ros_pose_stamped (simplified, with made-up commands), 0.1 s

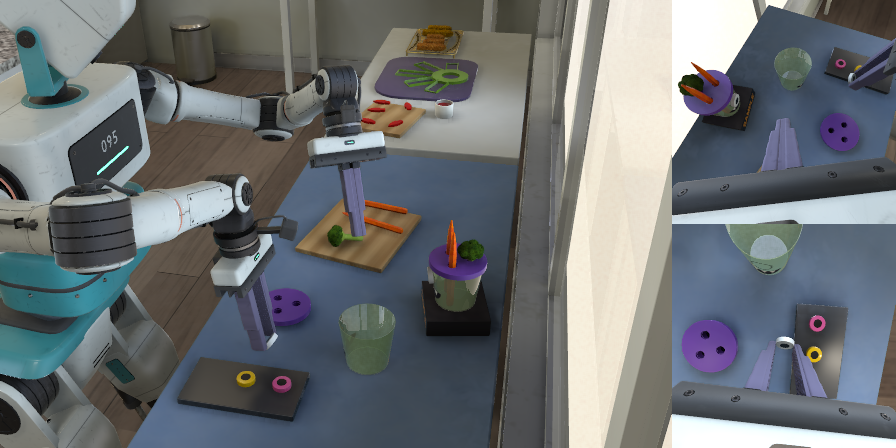R 406 -68 57, 15 -4 -99, -6 -100 3, 28. L 520 134 153, 24 -45 -86, -85 -52 4, 0. Base. Camera 779 -937 841, -23 82 -52, 97 25 -3
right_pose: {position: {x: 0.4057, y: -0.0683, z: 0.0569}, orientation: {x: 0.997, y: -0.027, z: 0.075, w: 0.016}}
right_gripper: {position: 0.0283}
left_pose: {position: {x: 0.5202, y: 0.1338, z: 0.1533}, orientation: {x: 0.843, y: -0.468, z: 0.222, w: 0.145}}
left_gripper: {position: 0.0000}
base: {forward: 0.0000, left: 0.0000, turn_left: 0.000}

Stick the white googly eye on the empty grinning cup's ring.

right_pose: {position: {x: 0.4186, y: -0.0571, z: 0.0584}, orientation: {x: 0.987, y: -0.032, z: 0.157, w: 0.020}}
right_gripper: {position: 0.0219}
left_pose: {position: {x: 0.5305, y: 0.1024, z: 0.1558}, orientation: {x: 0.820, y: -0.528, z: 0.193, w: 0.106}}
base: {forward: -0.0001, left: 0.0000, turn_left: 0.000}
